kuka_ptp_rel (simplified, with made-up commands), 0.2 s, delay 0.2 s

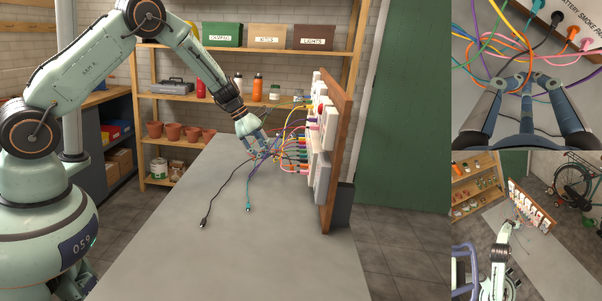R joints -48 37 92 120 -36 4, 501 403 98, 58 -1 -81, -1 -100 1, 0, tips 0 -6 147, 6 4 148, -6 4 147. Torso joints 291. Base. Camera 563 -560 477, -19 91 -36, 98 21 3

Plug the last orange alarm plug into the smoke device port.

PTP_REL {A1 -0.51, A2 -1.55, A3 0.80, A4 -0.10, A5 -0.50, A6 0.24}
